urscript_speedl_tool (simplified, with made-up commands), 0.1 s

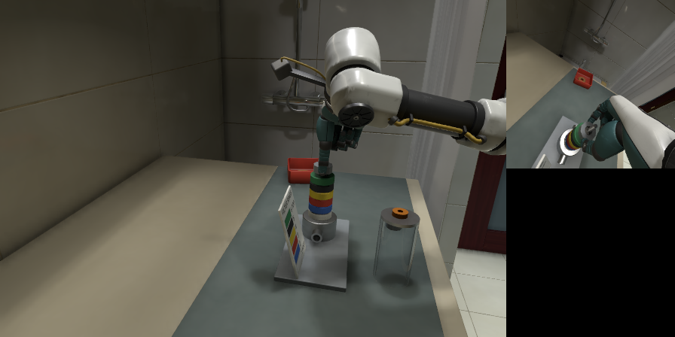R 128 242 641, -12 99 3, 28 0 96, 16, tips 13 25 124, 15 68 125, 7 45 63, -10 43 56, -22 42 51. Base. Camera 410, 0 37 93, 100 1 0

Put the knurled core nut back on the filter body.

speedl(in_tool([0.000, 0.000, 0.000, -0.03, 0.00, 0.09]), a=5)
rq_move(252)
set_thumb([0.013, -0.005, -0.008])
set_index([0.000, 0.000, 0.000])
set_middle([0.000, 0.000, 0.000])
set_ring([0.000, 0.000, 0.000])
set_little([0.000, 0.000, 0.000])
set_base([0.000, 0.000, 0.00])
